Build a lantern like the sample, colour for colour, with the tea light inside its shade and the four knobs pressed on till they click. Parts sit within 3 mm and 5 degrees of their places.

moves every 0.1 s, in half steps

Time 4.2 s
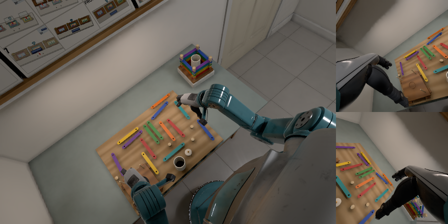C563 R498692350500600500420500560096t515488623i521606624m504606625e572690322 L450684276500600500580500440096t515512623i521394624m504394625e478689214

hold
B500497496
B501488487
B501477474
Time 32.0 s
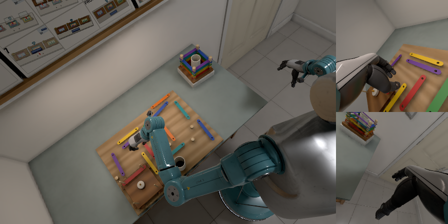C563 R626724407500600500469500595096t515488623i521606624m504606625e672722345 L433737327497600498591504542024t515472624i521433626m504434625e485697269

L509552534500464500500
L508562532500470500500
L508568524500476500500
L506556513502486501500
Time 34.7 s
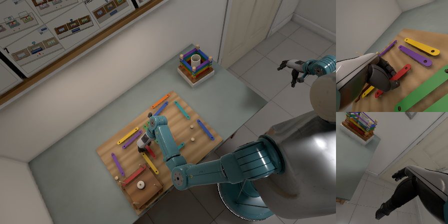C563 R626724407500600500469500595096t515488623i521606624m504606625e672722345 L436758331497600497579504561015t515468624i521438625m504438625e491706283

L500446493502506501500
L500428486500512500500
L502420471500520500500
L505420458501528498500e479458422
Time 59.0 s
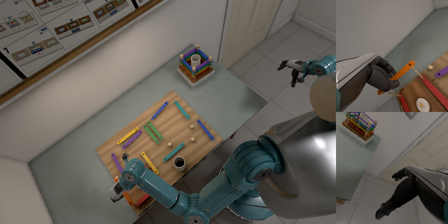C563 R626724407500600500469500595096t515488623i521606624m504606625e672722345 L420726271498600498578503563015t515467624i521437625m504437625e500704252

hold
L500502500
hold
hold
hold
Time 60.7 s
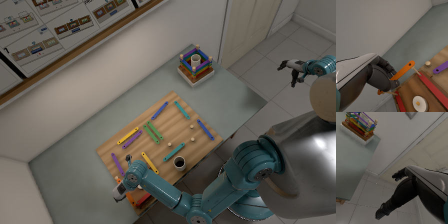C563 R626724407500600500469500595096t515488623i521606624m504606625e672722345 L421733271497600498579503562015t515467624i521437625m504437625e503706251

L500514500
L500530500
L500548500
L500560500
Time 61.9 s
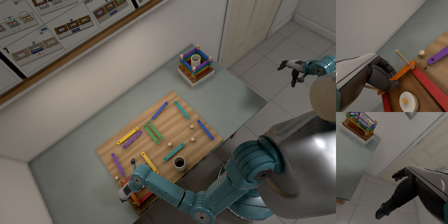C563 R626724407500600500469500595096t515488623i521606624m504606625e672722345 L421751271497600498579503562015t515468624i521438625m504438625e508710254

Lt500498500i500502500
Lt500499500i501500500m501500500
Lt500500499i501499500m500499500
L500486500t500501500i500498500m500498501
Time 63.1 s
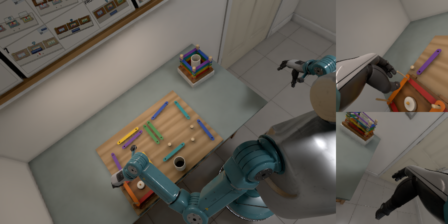C563 R626724407500600500469500595096t515488623i521606624m504606625e672722345 L419729285497600498592504538024t515472624i522434625m504433625e500704253

L493504569500538500500
L493508569502538501500e485492505
L492512568502538501500
L492516568501538498500
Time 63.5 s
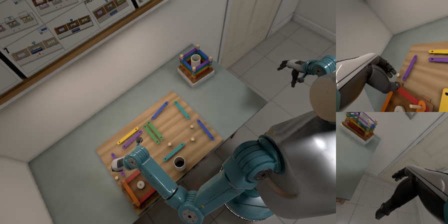C563 R626724407500600500469500595096t515488623i521606624m504606625e672722345 L418731300496600499599504510024t515472624i522434625m504433625e497702254

L492516568501538498500
L492520568502538501500
L493522569502538501500
L493524569502538501500
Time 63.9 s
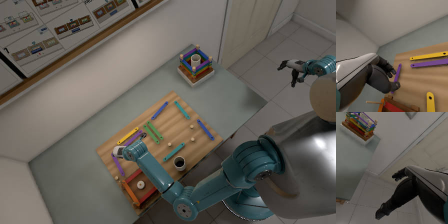C563 R626724407500600500469500595096t515488623i521606624m504606625e672722345 L416736315496600500598504481024t515472624i522434625m504433625e493701258

L492524568502538501500
L492526568502538501500
L493526569500538500500
L493530569500538500500
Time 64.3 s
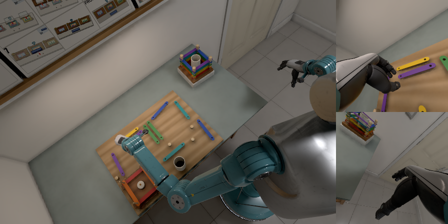C563 R626724407500600500469500595096t515488623i521606624m504606625e672722345 L414741331496600501589504454024t515472624i522434625m504433625e488699264

L492532571503540499500
L492534568503540499500
L493534567500536500500
L493532559500532500500
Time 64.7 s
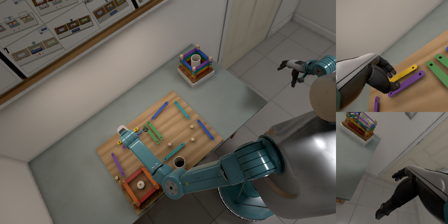C563 R626724407500600500469500595096t515488623i521606624m504606625e672722345 L413749345497600502573503431024t515472624i522434625m504433625e483696275

L492528552502528501500
L495526537502520501500
L499520523502512501500
L501512510500506500500
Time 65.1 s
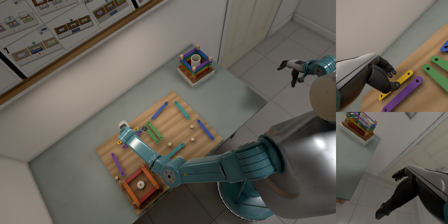C563 R626724407500600500469500595096t515488623i521606624m504606625e672722345 L412754352497600503563504422024t515472624i522434625m504433625e482696286

hold
hold
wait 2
L483516486
L467530474
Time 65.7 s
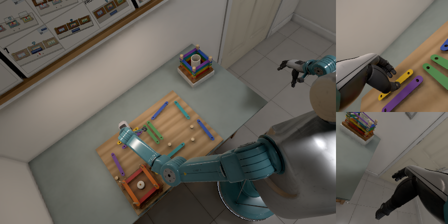C563 R626724407500600500469500595096t515488623i521606624m504606625e672722345 L410755351497600503563504422024t515472624i522434625m504433625e481695288

L477528480
L493516493
L500508500
hold
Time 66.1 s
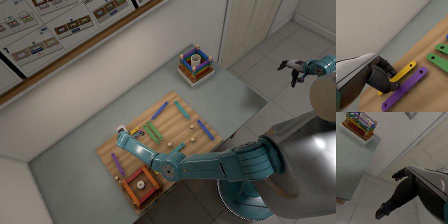C563 R626724407500600500469500595096t515488623i521606624m504606625e672722345 L407759349498600503563504422024t515472624i522434625m504433625e481695291

L500500500
hold
Lt500498500i500502500m500503500
L501500498t500496500i500505500m500505500
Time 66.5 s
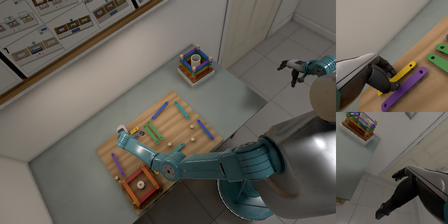C563 R626724407500600500469500595096t515488623i521606624m504606625e672722345 L407759349498600503563504422023t515472624i522434625m504434625e481695291

Lm500505500
L501500498t500496500i500505500m500505500
Lt500501500i500502500m500501500
Lt501497499i499502499
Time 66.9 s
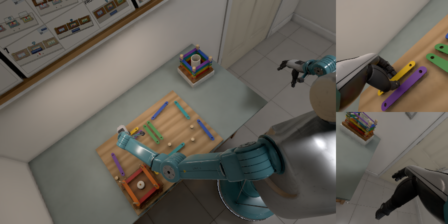C563 R626724407500600500469500595096t515488623i521606624m504606625e672722345 L408759348497600503563504422016t515470624i522439626m504439626e481695290

Li499501499m500500499
L501498498t500495499i500502499m500502499
L502488494
L504476486
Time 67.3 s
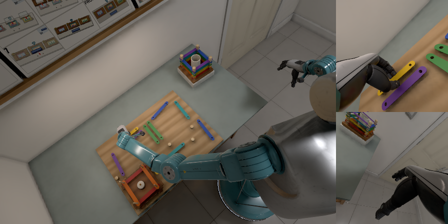C563 R626724407500600500469500595096t515488623i521606624m504606625e672722345 L408758348497600503563504422015t515469624i521439625m504439625e481695289

L507464467
L511456445
L518450428
L524444418
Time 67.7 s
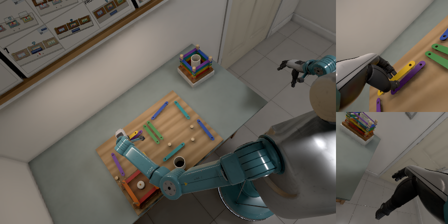C563 R626724407500600500469500595096t515488623i521606624m504606625e672722345 L410749337497600503563504422015t515469624i522439625m504439625e481693272

L525444414501500498500
L523446413
L523450410
L524450408
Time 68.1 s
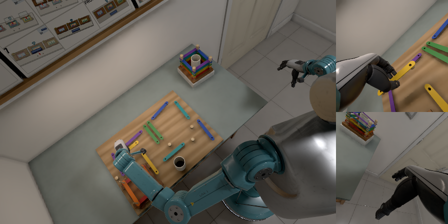C563 R626724407500600500469500595096t515488623i521606624m504606625e672722345 L416737318497600503563505422015t515469624i522439625m504439625e487690252

L524452408
L523456410
L520464418
L517474430
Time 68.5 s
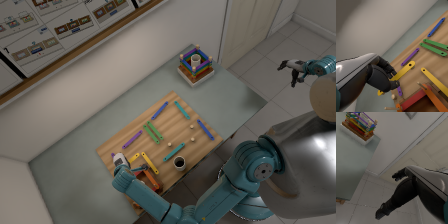C563 R626724407500600500469500595096t515488623i521606624m504606625e672722345 L421727300497600504563505422015t515469624i522439625m504439625e496689240

L511488450
L508498469
L503502485
hold
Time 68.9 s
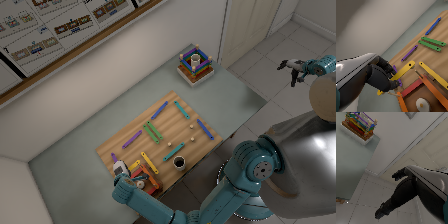C563 R626724407500600500469500595096t515488623i521606624m504606625e672722345 L423726292498600504563504422015t515469624i522439625m504439625e499690237

hold
hold
hold
L503514499500502500500
L504526498500504500500
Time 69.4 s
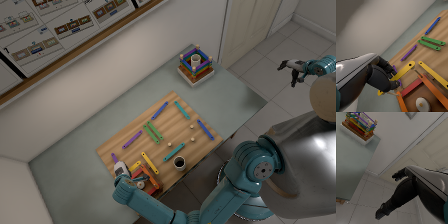C563 R626724407500600500469500595096t515488623i521606624m504606625e672722345 L423728292498600503562504422015t515469624i522439625m504439625e499690237

L501524498
L500518500
L500516500
L500516500
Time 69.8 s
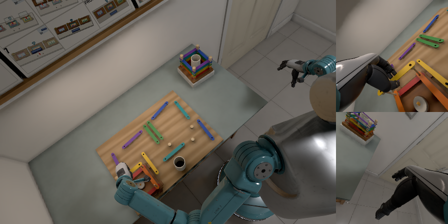C563 R626724407500600500469500595096t515488623i521606624m504606625e672722345 L423732292498600503561504421015t515469624i522439625m504439625e500692238

L500510500
hold
hold
L500512500
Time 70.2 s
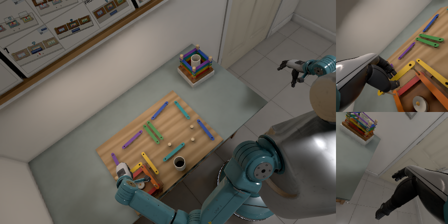C563 R626724407500600500469500595096t515488623i521606624m504606625e672722345 L423733292498600503561504421015t515469624i522439625m504439625e500692238

L498524499
L498540499
L500550500
L500552500
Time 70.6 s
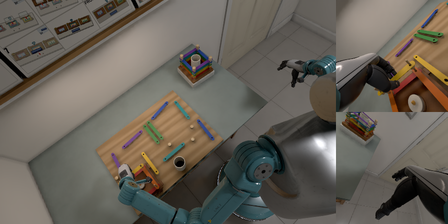C563 R626724407500600500469500595096t515488623i521606624m504606625e672722345 L423742292498600503561504421015t515469624i522439625m504439625e501695240

L500546500
L500532500
L500520500
L500508500
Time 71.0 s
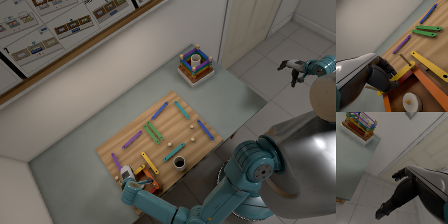C563 R626724407500600500469500595096t515488623i521606624m504606625e672722345 L423749292498600503561504421015t515469624i522439625m504439625e502697241

hold
hold
Lt500497500i500502500m500501500
Lt500499500i500501500
L500486500t500501500i500499500m500499500
